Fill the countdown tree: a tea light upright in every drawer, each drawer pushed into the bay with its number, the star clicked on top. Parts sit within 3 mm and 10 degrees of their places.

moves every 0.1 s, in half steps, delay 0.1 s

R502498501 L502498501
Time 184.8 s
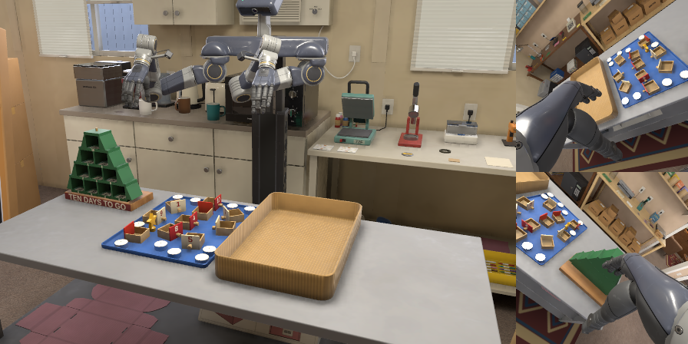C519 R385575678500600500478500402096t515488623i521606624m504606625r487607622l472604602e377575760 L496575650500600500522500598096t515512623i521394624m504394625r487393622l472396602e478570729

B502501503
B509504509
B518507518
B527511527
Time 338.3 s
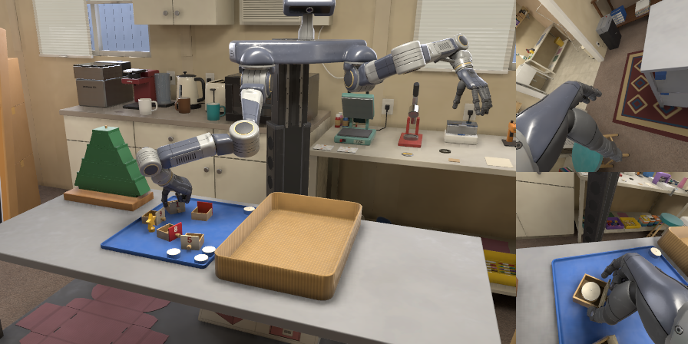C519 R426649609480592533586500552039t515510624i514584625m506543574r490540566l479539559e485590592 L679575645500600500468500595096t515512623i521394624m504394625r487393622l472396602e616531624

R504514493493502498500e495490495
R505516495493502496500e494486493
R505514495493502496500e492488494
R503510495e495492497
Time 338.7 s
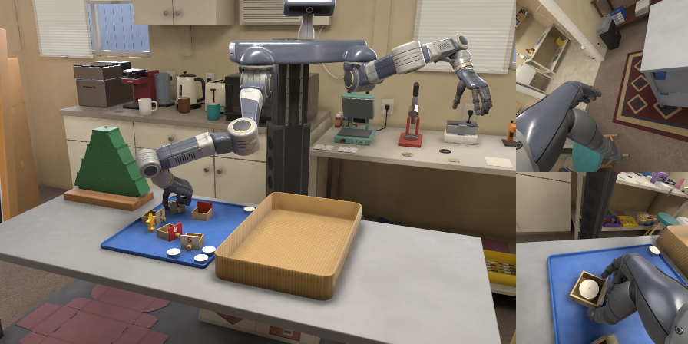C519 R426651608483594530586500550039t515510624i514584625m506543574r490540566l479539559e484588592 L679575645500600500468500595096t515512623i521394624m504394625r487393622l472396602e616531624

hold
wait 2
R501502498t500501500i500498500
Rt500510500i500490500
Rt500512500i500488500
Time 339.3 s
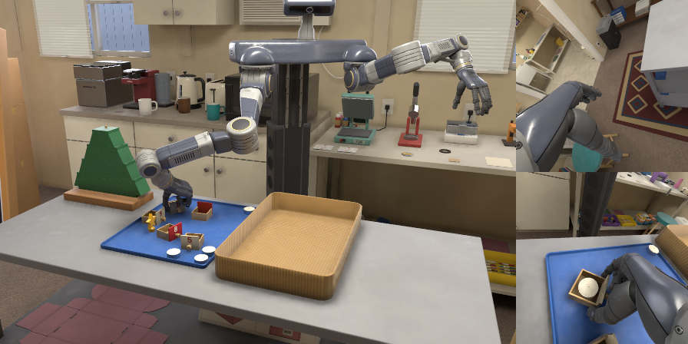C519 R427652608484594528586500550039t515510624i515584625m506543574r490540566l479539559e484587591 L679575645500600500468500595096t515512623i521394624m504394625r487393622l472396602e616531624

Rt500511500i500488500
Rt501507499i502492499
Rt501520497i503479496m500500497r500500497l500500498
Rt503532492i505468491
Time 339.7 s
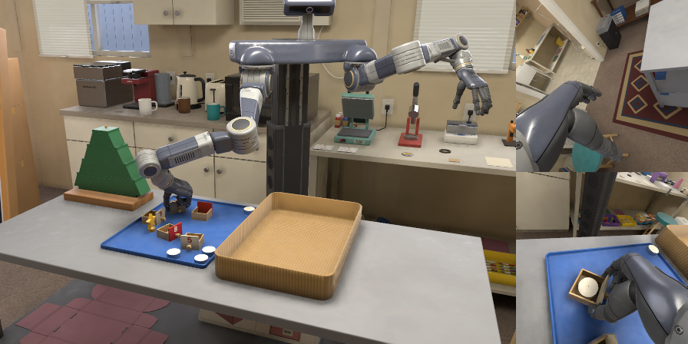C519 R427652608484594528586500550032t515514625i514579626m506543574r490540566l479539559e484587591 L679575645500600500468500595096t515512623i521394624m504394625r487393622l472396602e616531624

Rt503534491i504467490m500500497r500500497l501500497
Rt503536490i504465489m500500497r500500497
Rm500500497r500500497l501500498
Rm500500497r500500497l500500498
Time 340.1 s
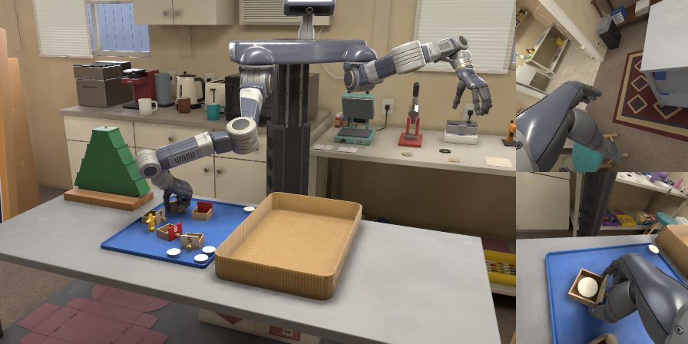C519 R427652607484594528586500550030t515515624i515578625m506543570r490540562l479539557e484587591 L679575645500600500468500595096t515512623i521394624m504394625r487393622l472396602e616531624

R502490499m500500497r500500497l500500498
R502474499e506482490
R497456505502496501500m500500497r500501497l500501498e511468485
R493444514503488503500e517472485
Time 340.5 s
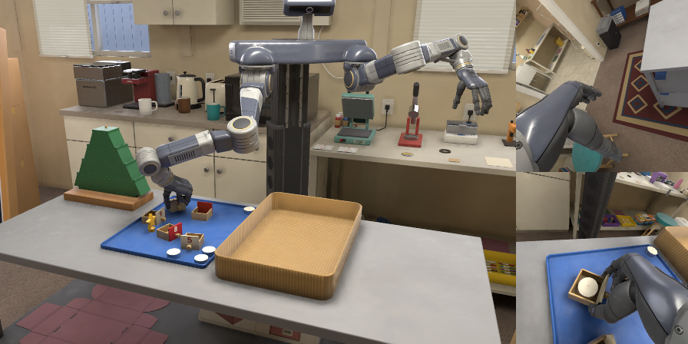C519 R427648608483594528586500551030t515515625i515578625m506544566r490540559l479540554e485583589 L679575645500600500468500595096t515512623i521394624m504394625r487393622l472396602e616531624

R487440530502478501500e525486492
R481444544502470499500m500501498r499501499l500501498e526498497
R478448549500464500500e527502499
R476450550501462502500e527506501
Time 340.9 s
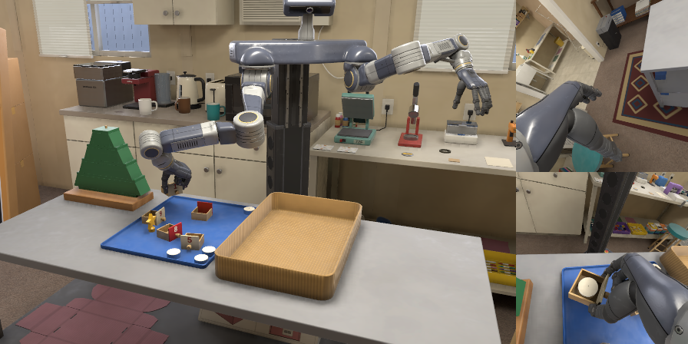C519 R423636614478594526578500563030t515515625i515578625m506544564r490541557l479541552e489581588 L679575645500600500468500595096t515512623i521394624m504394625r487393622l472396602e616531624

R476448552502464501500r500502499e521504501
R478448551502464499500
R478448549502464499500
R476450550502464501500
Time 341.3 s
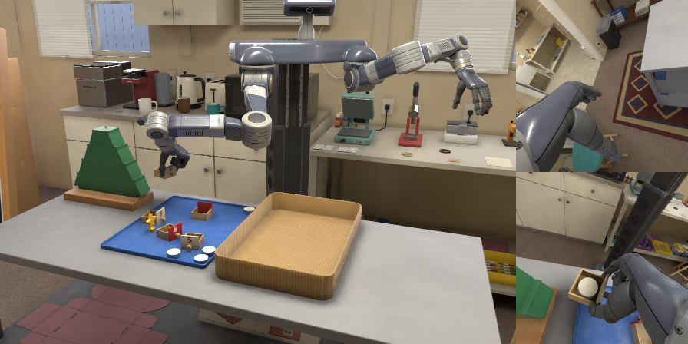C519 R418624626472594519557501582031t515515625i515578625m506545563r490543556l478541551e494582588 L679575645500600500468500595096t515512623i521394624m504394625r487393622l472396602e616531624

R476450550500462500500
R476448552500462500500
R476448552502464501500
R476450550502464501500
